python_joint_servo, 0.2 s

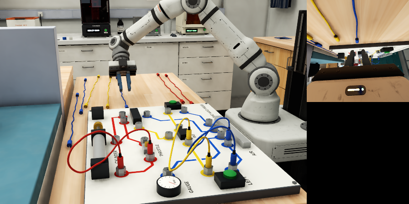R joints 28 38 87 41 85 45, 590 -112 74, -2 75 -66, -100 -3 -1, 22. Torso joints 393. Base. Camera 701 1074 402, -18 -93 -31, -98 19 0
arm.servo_j([0.482, 0.670, 1.515, 0.721, 1.491, 0.787])
arm.gripper.move(0.022)
torso.move(0.393)
base.move(0.000, 0.000, 0.000)

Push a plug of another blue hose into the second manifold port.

arm.servo_j([0.488, 0.703, 1.495, 0.728, 1.496, 0.784])
